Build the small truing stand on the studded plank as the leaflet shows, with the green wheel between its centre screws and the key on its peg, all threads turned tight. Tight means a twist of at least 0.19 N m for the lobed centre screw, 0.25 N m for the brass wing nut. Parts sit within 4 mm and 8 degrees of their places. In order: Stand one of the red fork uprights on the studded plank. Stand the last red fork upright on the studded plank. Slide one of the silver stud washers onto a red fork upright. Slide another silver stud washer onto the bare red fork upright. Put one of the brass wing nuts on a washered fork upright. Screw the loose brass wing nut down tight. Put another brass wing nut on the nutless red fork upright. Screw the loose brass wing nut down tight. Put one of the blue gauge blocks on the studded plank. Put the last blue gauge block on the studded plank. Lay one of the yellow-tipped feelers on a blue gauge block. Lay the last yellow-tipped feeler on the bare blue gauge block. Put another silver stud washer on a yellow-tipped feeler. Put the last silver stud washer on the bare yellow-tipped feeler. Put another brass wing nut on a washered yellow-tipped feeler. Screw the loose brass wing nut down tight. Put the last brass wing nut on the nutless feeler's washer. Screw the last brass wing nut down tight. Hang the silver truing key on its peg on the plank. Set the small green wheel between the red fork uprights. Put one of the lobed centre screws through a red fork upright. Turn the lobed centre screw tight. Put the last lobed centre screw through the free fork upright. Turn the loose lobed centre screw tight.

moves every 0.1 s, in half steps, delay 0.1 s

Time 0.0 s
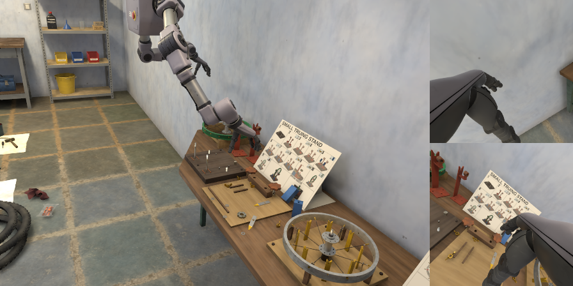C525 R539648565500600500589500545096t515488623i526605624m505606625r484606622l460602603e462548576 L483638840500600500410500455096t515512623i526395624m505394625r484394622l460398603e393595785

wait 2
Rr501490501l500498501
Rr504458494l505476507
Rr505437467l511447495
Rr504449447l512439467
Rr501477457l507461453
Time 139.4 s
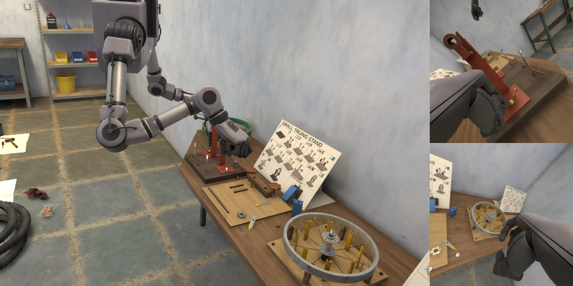C525 R525622492500600500593500464011t515528608i522564610m505543574r489540566l473538560e427605486 L505695666506598480472521594000t521456581i520454624m505456574r489460566l473462560e429618682

L501518502
L503514501
L510506498
L515500493
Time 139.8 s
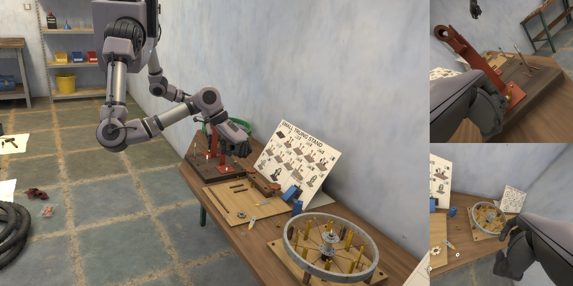C525 R525622492500600500593500464011t515528608i522564610m505543574r489540566l473538560e427605486 L505699667506598480472521594000t521456581i520453625m505456574r489460566l473462560e432618681

L516498491
L513500490
L514500487
L513500485i500496501
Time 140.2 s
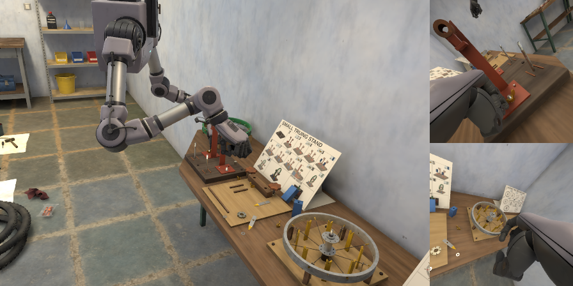C525 R525622492500600500593500464011t515528608i522564610m505543574r489540566l473538560e427605486 L508699666506598480472521594000t521456581i520456623m505456574r489460566l473462560e434618680

L511500482
L512498477i501492503
L513498472i501490504
L513498470i501488505
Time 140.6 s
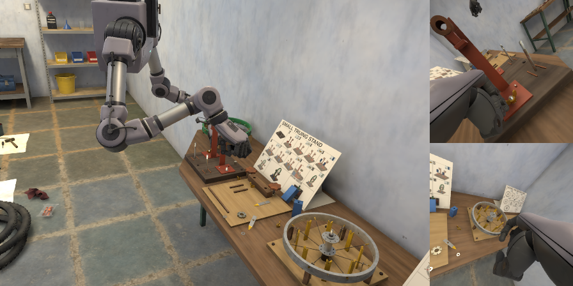C525 R525622492500600500593500464011t515528608i522564610m505543574r489540566l473538560e427605486 L509699664505598481472520594000t521458581i520461621m505456574r489460566l473462560e435618678

L513498470i501485506
hold
hold
Li502476509
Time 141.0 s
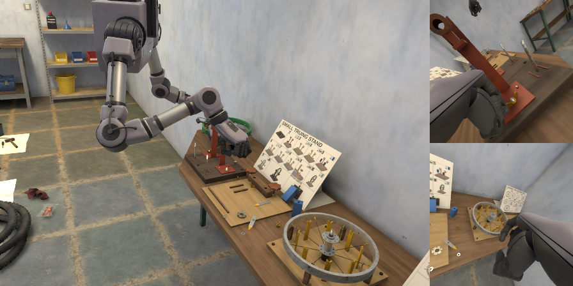C525 R525622493500600500593500464011t515528608i522564610m505543574r489540566l473538560e427605486 L509699663505598481472520594000t521458581i519467618m505456574r489460566l473462560e435619677

Li502474510
Li502472510
L503498483i502471510
L497498497i503469510
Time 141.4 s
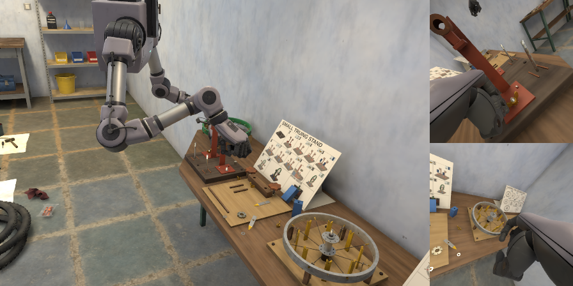C525 R525622493500600500593500464011t515528608i522564610m505543574r489540566l473538560e427605486 L509699663505598481472519594000t521458581i519465619m505456574r489460566l473462560e435619677

L492496510i503469510
L484496518
L485486511i502475506
L493468494i502479504
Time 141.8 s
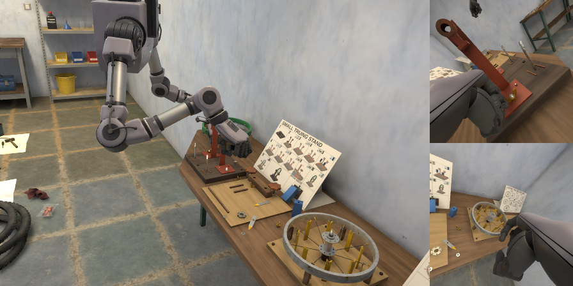C525 R525622492500600500593500464011t515528608i522564610m505543574r489540566l473538560e427605485 L508698667506598481472520594000t521456581i521451625m505456574r489460566l473462560e433618680

L501464484i502482503
L504478485i501489502
L501494497i499514497
Li498521496
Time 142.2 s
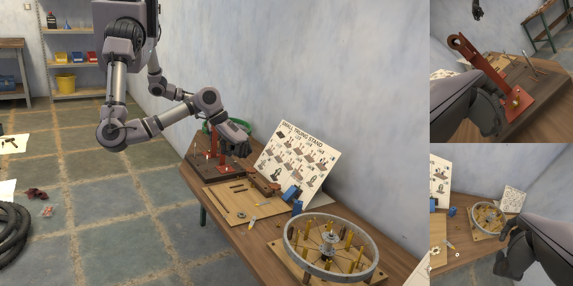C525 R525622492500600500593500464011t515528608i522564610m505543574r489540566l473538560e427605485 L507692665506598480472521594000t521456581i522431629m505456574r489460566l473462560e429618682

Li498517496
Li499508498
L499496503500498500500
L504476514503484501500
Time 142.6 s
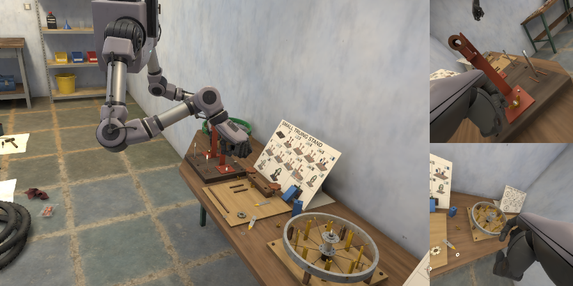C525 R525622492500600500593500464011t515528608i522564610m505543574r489540566l473538560e427605486 L507692666506598480472521594000t521456581i521452625m505456574r489460566l473462560e430618682

L509454524505468502500
L511434534505454502500
L513424538505448502500
L516418539503444503500
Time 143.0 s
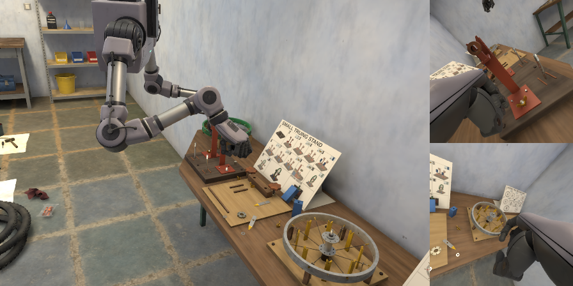C525 R525622492500600500593500464011t515528608i522564610m505543574r489540566l473538560e427605485 L509682671509599485450517585000t521456581i520453625m505456574r489460566l473462560e418614690

L517416538504442505500
L517420538504444505500
L516418539504444505500
L516420539504446505500
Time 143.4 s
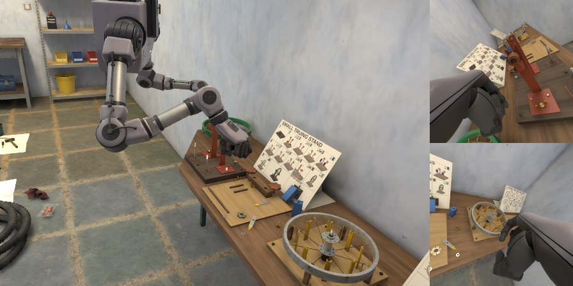C525 R525622492500600500593500464011t515528608i522564610m505543574r489540566l473538560e427605485 L513665679510599492421513559000t521456581i520453625m505456574r489460566l473462560e409609697

L518418540504444505500
L519420542502444505500
L517422541502444505500
L517418543503442507500
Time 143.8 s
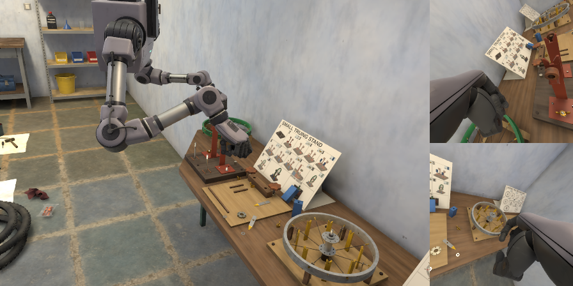C525 R525622492500600500593500464011t515528608i522564610m505543574r489540566l473538560e427605485 L516649688508600497404508525000t521456581i520453625m505456574r489460566l473462560e408605702

L519418542502442508500
L520418544502444508500
L518420544502444508500
L516428539499450507500
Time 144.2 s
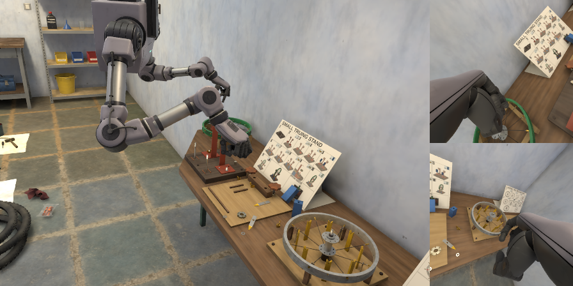C525 R525622492500600500593500464011t515528608i522564610m505543574r489540566l473538560e427605486 L519634695504600500401504490000t521456581i520453625m505456574r489460566l473462560e414604705

L513438534499456507500
L507462521500474504500
L503486507501490502500
L498500501
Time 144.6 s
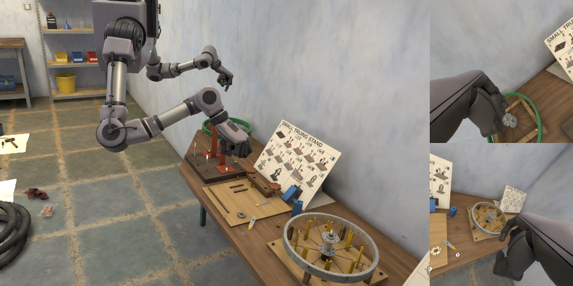C525 R525622492500600500593500464011t515528608i522564610m505543574r489540566l473538560e427605486 L522622702501600499408500462000t521456581i520453625m505456574r489460566l473462560e423604706

hold
B500500501
B505504508
B514512522
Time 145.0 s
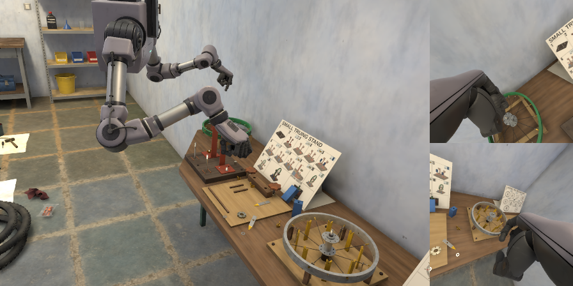C525 R525622492500600500594500465011t515528608i522564610m505543574r489540566l473538560e428605486 L521622702500600500408500461000t521456581i520453625m505456574r489460566l473462560e423605706

B525523538
B535532553
B542538564
B546542572
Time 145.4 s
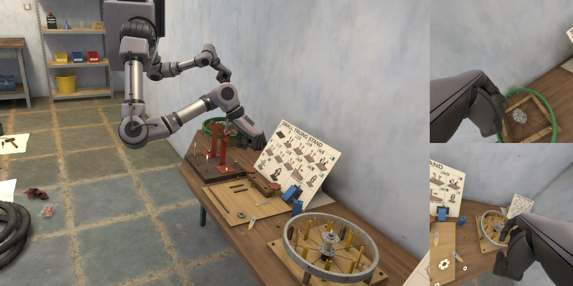C525 R547622516500600500597500476011t515528608i522564610m505543574r489540566l473538560e455605501 L519622724500600500413500451000t521456581i520453625m505456574r489460566l473462560e420605718

B548545575
B546544574
B543541568
B538536560
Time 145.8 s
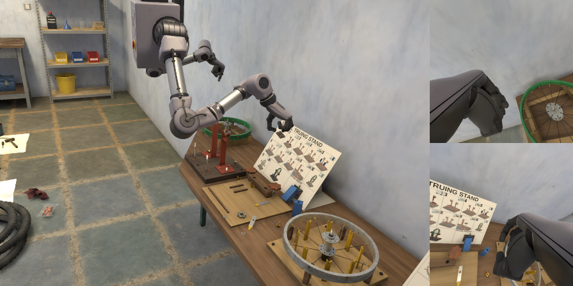C525 R575622558500600500600500494011t515528608i522564610m505543574r489540566l473538560e484605523 L510621758501600500423501436000t521456581i520453625m505456574r489460566l473462560e415604732

B530527546
B521518533
B510508516
hold
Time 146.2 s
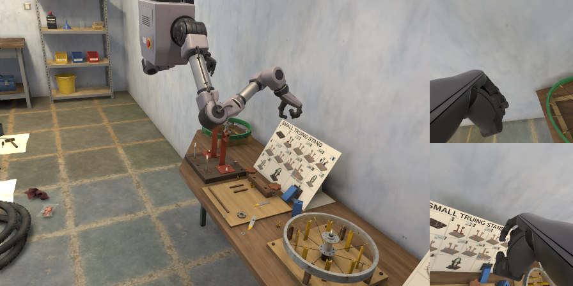C525 R592622596500600500600500509011t515528608i522564610m505543574r489540566l473538560e507605548 L498621784501600500434500425000t521456581i520453625m505456574r489460566l473462560e407604744

L498502496
hold
hold
hold
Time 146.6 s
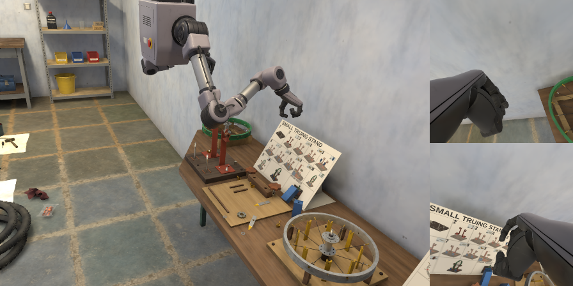C525 R592622596500600500600500509011t515528608i522564610m505543574r489540566l473538560e507605547 L497622783500600500434500425000t521456581i520453625m505456574r489460566l473462560e408605743

hold
R500502500 L500502500
R500514500e500514500 L500514500e500514500
R500530500e500530500 L500530500e500530500
R500546500e498544501 L500546500e499544498
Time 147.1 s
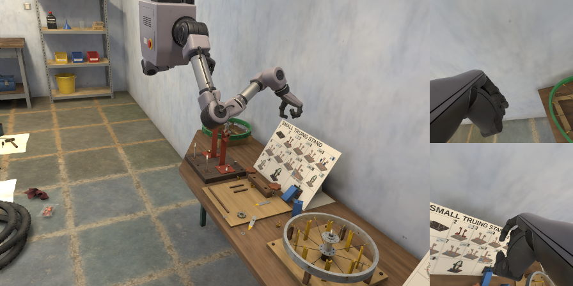C525 R592625596500600500600500509011t515528608i522564610m505543574r489540566l473538560e507608548 L497625783500600500434500425000t521456581i520453625m505456574r489460566l473462560e408607743

R500554500e494550505 L500554500e501550493
R500554500e495550504 L500554500e499550494
R500546500e498546501 L500546500e499544498
R500542500e500544500 L500542500e500544500
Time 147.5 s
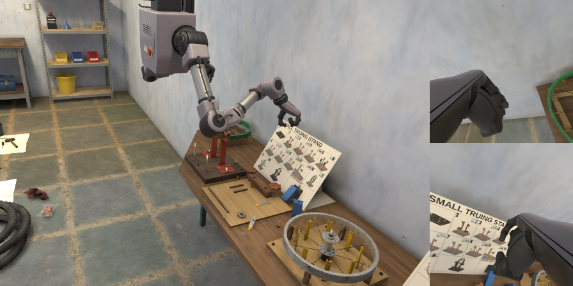C525 R592635596500600500600500509011t515528608i522564610m505543574r489540566l473538560e506618548 L497635783500600500434500425000t521456581i520453625m505456574r489460566l473462560e408617742

R500540500e502542499 L500540500e501542502
R500534500e506538495 L500534500e499538507
R500518500e506524495 L500518500e500524509
hold
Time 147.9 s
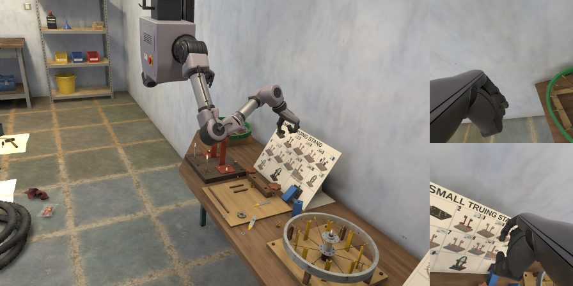C525 R592642596500600500600500509011t515528608i522564610m505543574r489540566l473538560e506624548 L497642783500600500434500425000t521456581i520453625m505456574r489460566l473462560e408624743

hold
hold
hold
R494518478500506500500i500498500
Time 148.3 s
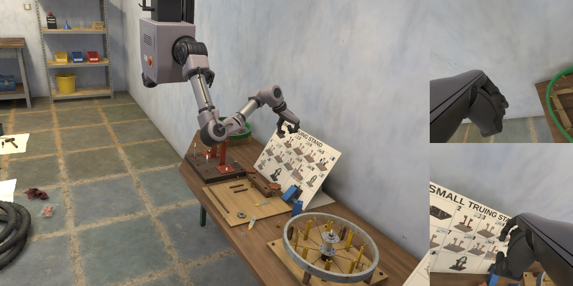C525 R592642596500600500600500509011t515528608i522564610m505543574r489540566l473538560e507625547 L497642783500600500434500425000t521456581i520453625m505456574r489460566l473462560e408625743

R490536454500514500500i500499499
R485552430500520500500t501504499i500495498m500500499r500500499l500500499
R486558421500522500500t500502501i500499500m500500501r500499500l500499500
R486564416500524500500t501503499i500497499m500500499r500500499l500500499
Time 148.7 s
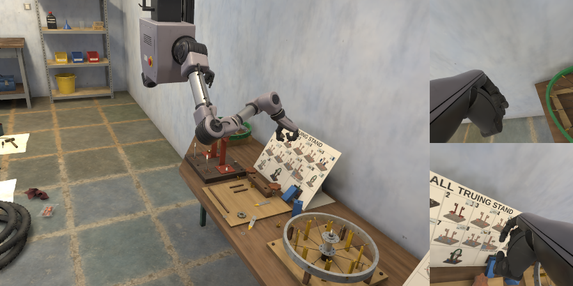C525 R590651583500600500600500496006t516531608i522561609m505543574r489540566l473538559e502613532 L497642783500600500434500425000t521456581i520453625m505456574r489460566l473462560e407624743

R483564415500526500500t500499501i500501501m500500501r500500501l500500501
R482566413500526500500t500500501
R482566413500526500500t500499501
R484566413500526500500
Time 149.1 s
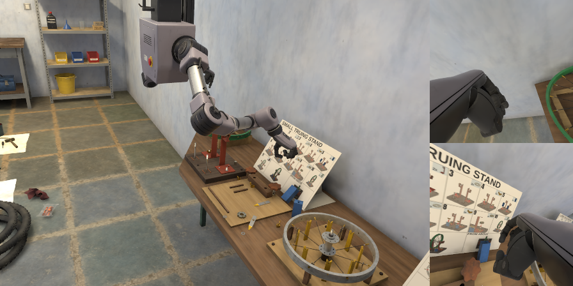C525 R587663568500600500598500481007t516531609i522561609m505543575r489540566l473538560e499601522 L497642783500600500434500425000t521456581i520453625m505456574r489460566l473462560e407624744

R483564415500524500500
R482564413500526500500
R482566413500526500500
R483564415499526498500
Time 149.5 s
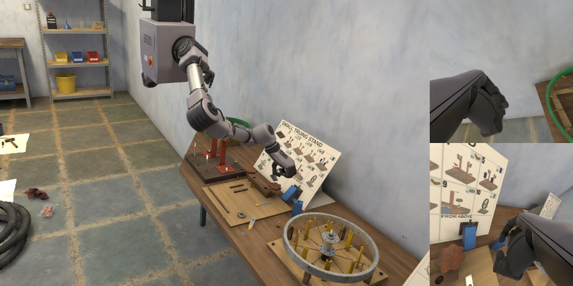C525 R583678548500600500592501461007t516530609i522562610m505543575r489540566l473538560e494597519 L497642783500600500434500425000t521456581i520453625m505456574r489460566l473462560e408624743

R483564415499524498500l500500499
R483564415500524500500
R482566413500526500500
R483564415500526500500
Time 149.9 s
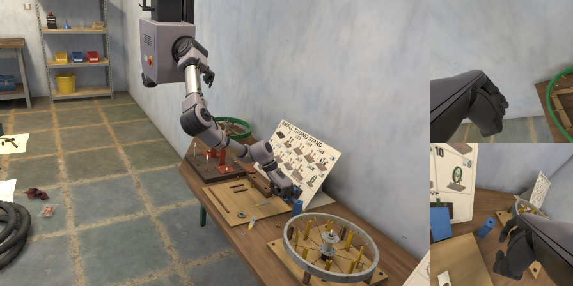C525 R580689533500600501585501448007t516530609i522562610m505543575r489540566l473538559e490602521 L497642783500600500434500425000t521456581i520453625m505456574r489460566l473462560e408624743

R483564415499526498500
R486554427497522499500
R489544443497518499500
R494526468
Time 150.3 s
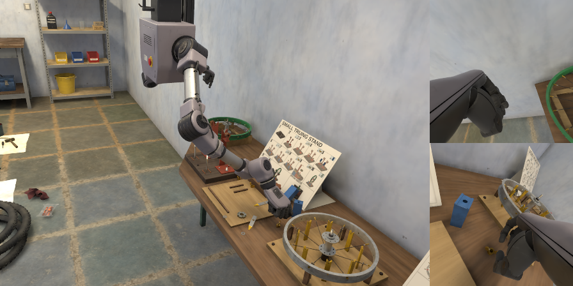C525 R577702516500600500575500433007t516530609i522562610m505543575r489540566l473538559e488611528 L497642783500600500434500425000t521456581i520453625m505456574r489460566l473462560e408624743

R499510487500504500500
hold
hold
R500516500500504500500
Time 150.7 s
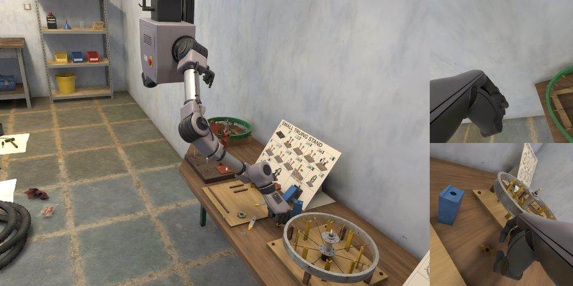C525 R576704514500600500573500432007t516530609i522562610m505543575r489540566l473538559e488612528 L497642783500600500434500425000t521456581i520453625m505456574r489460566l473462560e408624743

R499530498500506500500
R499530503
R501520502
R500514500
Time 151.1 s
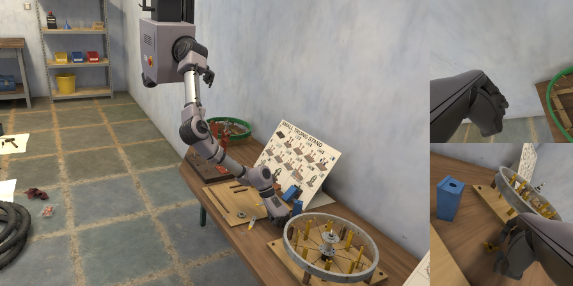C525 R576709514500600500572500430007t516530609i522562610m505543575r489540566l473538559e488617533 L497642783500600500434500425000t521456581i520453625m505456574r489460566l473462560e408624743

R500510500
hold
hold
hold
Rt500504500i500496500
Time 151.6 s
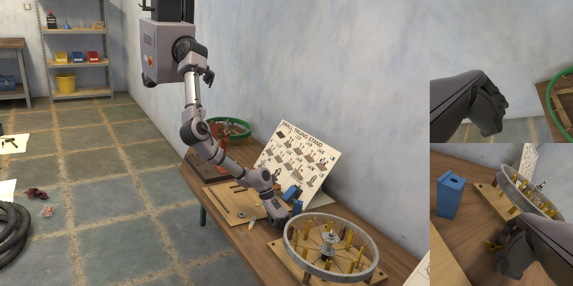C525 R576710514500600500572500430007t516530609i522562610m505543575r489540566l473538559e489619534 L497642783500600500434500425000t521456581i520453625m505456574r489460566l473462560e408624743

Rt500505500i500495500
Rt500505500i500495500
Rt500504500i500495500
Ri500495500
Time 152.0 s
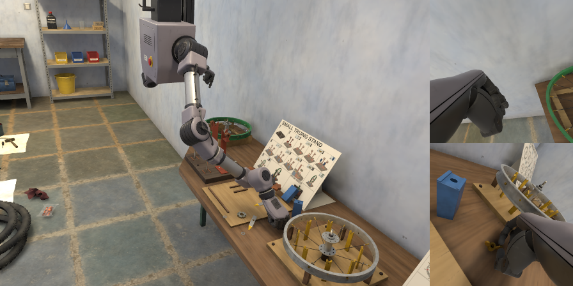C525 R576710514500600500572500430000t516536609i522556610m505543575r489540566l473538559e489619534 L497642783500600500434500425000t521456581i520453625m505456574r489460566l473462560e408624743

Rt500503500i500495500
Rt500503500i500496500
Rt500501500i500499500
Rt500502498i500497498m500500499r500500499
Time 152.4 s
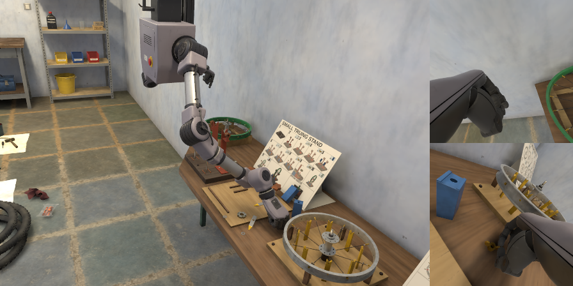C525 R576710514500600500572500430000t516537609i521552610m505543575r489540566l473538559e489619534 L497642783500600500434500425000t521456581i520453625m505456574r489460566l473462560e408624743

Rt501505496i500494496m500500497r500500497l500500498
Rt501508495i499492494
Rm500500497r500500497l500500497
R500496500t501508496m500500497r500500497
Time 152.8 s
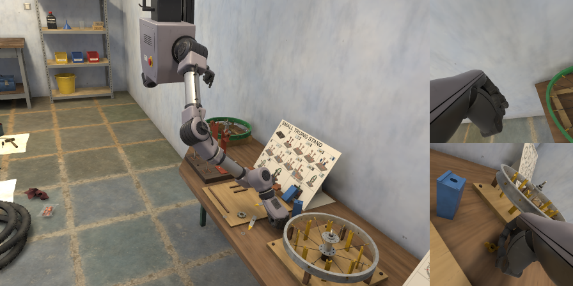C525 R576710514500600500572500430000t516538608i521551609m505543572r489540563l473538557e489619534 L497642783500600500434500425000t521456581i520453625m505456574r489460566l473462560e408624743

R500490500m500500497r500500497l500500498
R501476497m500500497r500500497l500500498
R502462499m500500497r500500497l500500498
R500464500
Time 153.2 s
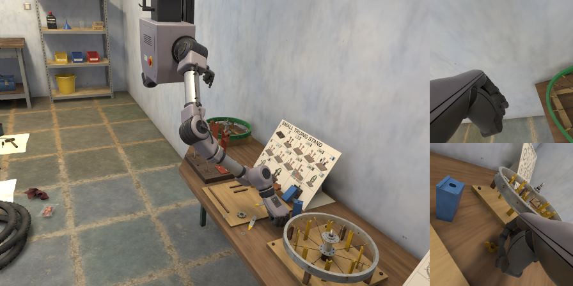C525 R576706514500600500572500430000t515538608i521551609m505544568r489540560l473538554e488615530 L497642783500600500434500425000t521456581i520453625m505456574r489460566l473462560e408624743

R500480500500502500500m500500497r500501497l500501498
hold
Rm500500497l500501498
Rm500501498r500501499
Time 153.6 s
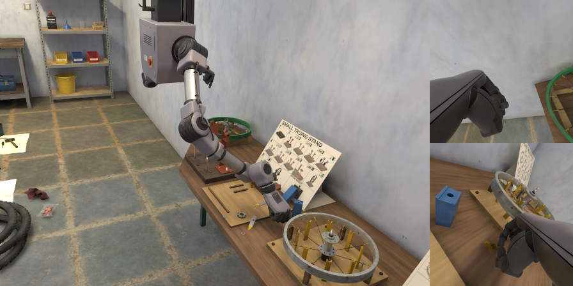C525 R576703514500600500571500429000t515538608i521551609m505544564r488541557l473539552e488612528 L497642783500600500434500425000t521456581i520453625m505456574r489460566l473462560e408624743

hold
Rm500501499r500502499l500501499
R498502501
hold
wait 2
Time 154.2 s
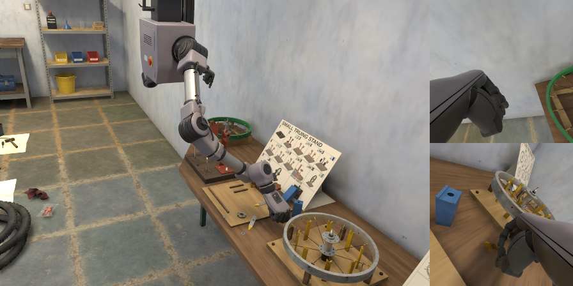C525 R576703514500600500571500429000t515538608i521551609m505545563r488543556l472540551e488612529 L497642783500600500434500425000t521456581i520453625m505456574r489460566l473462560e408624743

R487496526500486500500
R473494556499470498500
R461494582499458498500
R456494595501450497500
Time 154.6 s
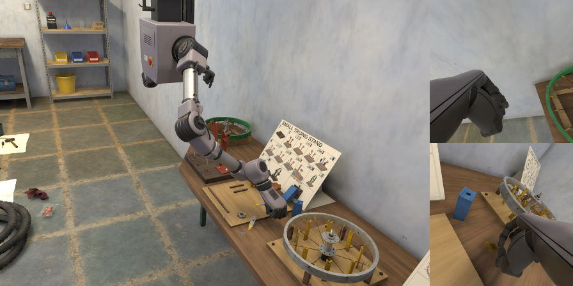C525 R571702524501600499582499443000t515538608i521551609m505545563r488543556l472540551e482610526 L497642783500600500434500425000t521456581i520453625m505456574r489460566l473462560e408624743

R454490600504446498500
R451490604504446498500
R452490606504446498500
R452492608504444498500
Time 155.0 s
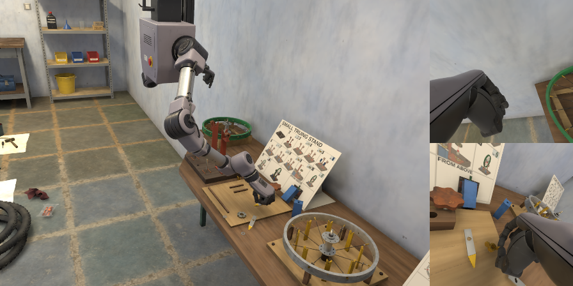C525 R563701542502600501596498472000t515538608i521551609m505545563r488543556l472540551e475608525 L497642783500600500434500425000t521456581i520453625m505456574r489460566l473462560e408624743

R453492605504444498500
R453490603504446498500
R453490605504446498500
R454490602504446498500
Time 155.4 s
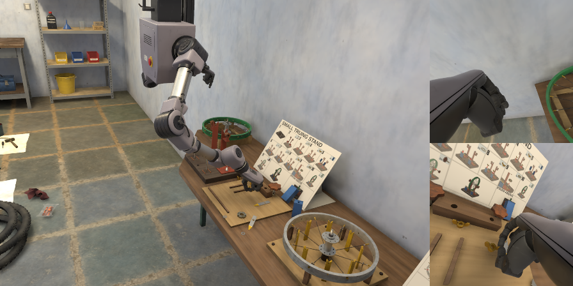C525 R552699566503600503599497515000t515538608i521551609m505545563r488543556l472540551e463611529 L497642783500600500434500425000t521456581i520453625m505456574r489460566l473462560e408625743

R454490602504446500500
R453490605504446500500
R454490607504444500500
R453490605503444501500
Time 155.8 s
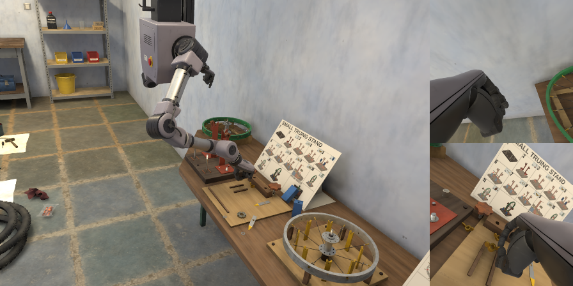C525 R543697587502600505586496550000t515538608i521551609m505545563r488543556l472540551e455617538 L497642783500600500434500425000t521456581i520453625m505456574r489460566l473462560e408625743

R455490604503444501500
R455490604505446502500
R460490591505454502500
R468492574503462503500
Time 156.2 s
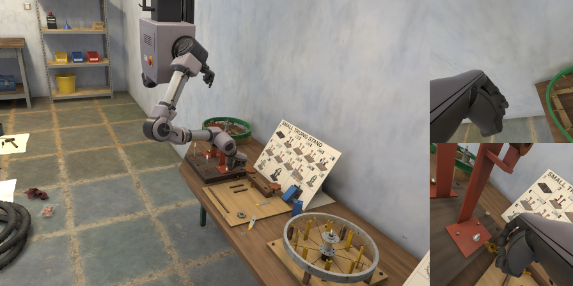C525 R534695607500600507563495577000t515538608i521551609m505545563r488543556l472540551e450625550 L497642783500600500434500425000t521456581i520453625m505456574r489460566l473462560e408625743

R482502543503476501500
R495510518
R499510503
R500504500501500502500
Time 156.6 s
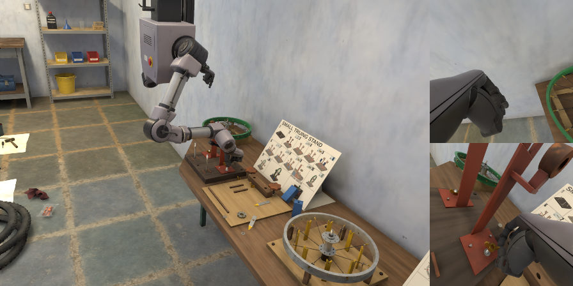C525 R531696612499600508555494583000t515538608i521551609m505545563r488543556l472540551e450628555 L497642783500600500434500425000t521456581i520453625m505456574r489460566l473462560e408625743

hold
hold
R503504501
R504508500
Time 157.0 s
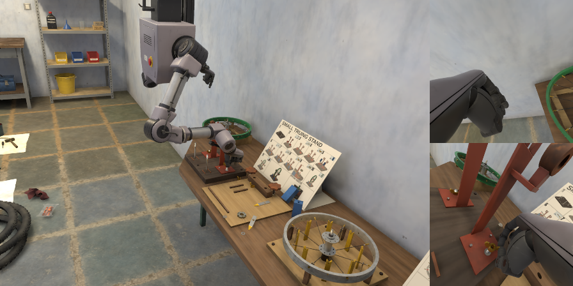C525 R531696612498600508555495583000t515538608i521551609m505545563r488543556l472540551e450628555 L497642783500600500434500425000t521456581i520453625m505456574r489460566l473462560e408624743

R503508501
hold
R500502500
R500504500
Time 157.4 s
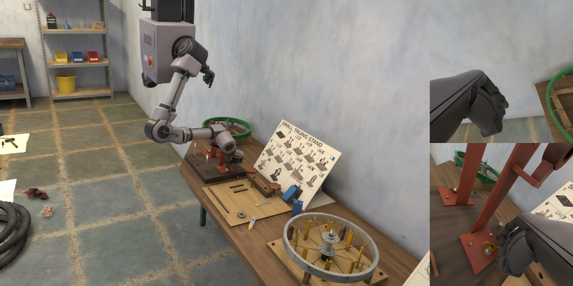C525 R532697612498600508555495583000t515538608i521551609m505545563r488543556l472540551e451628556 L497642783500600500434500425000t521456581i520453625m505456574r489460566l473462560e408624743

hold
R500504500
R500506500
R500506500
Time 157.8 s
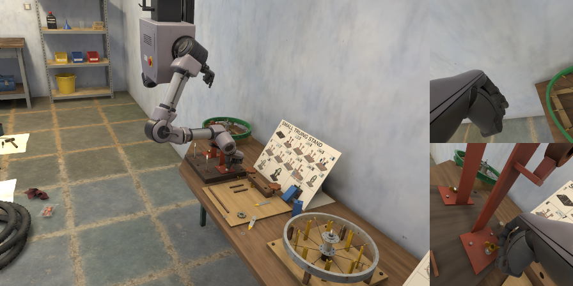C525 R532698612498600508555495583000t515538608i521551609m505545563r488543556l472540551e451628556 L497642783500600500434500425000t521456581i520453625m505456574r489460566l473462560e408624743

R500504500
hold
hold
hold
R500504500t503513494i499488492m500500501r500499501
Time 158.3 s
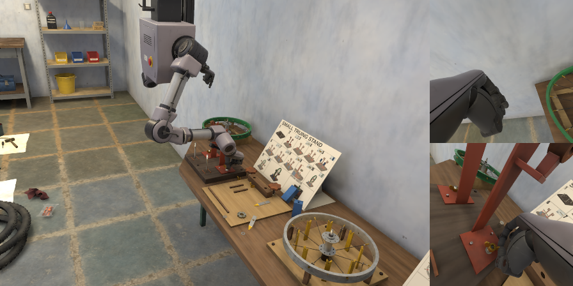C525 R532699612498600508555494583000t515538608i521551609m505545563r488543556l472540551e451629556 L497642783500600500434500425000t521456581i520453625m505456574r489460566l473462560e408624743

R500506500t502512494
R500506500t501504498i500496497m500500501r500500501
Rt500499500i500501500m500500499r500501499
Rm500500499
